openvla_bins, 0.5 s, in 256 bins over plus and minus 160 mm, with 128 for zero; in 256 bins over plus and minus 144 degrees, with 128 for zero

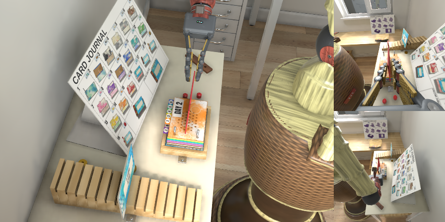R 76 -107 1294, -14 97 -21, -99 -13 6, 13. Camera 1876, 5 -64 -77

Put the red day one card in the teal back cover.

127 138 145 107 125 129 25
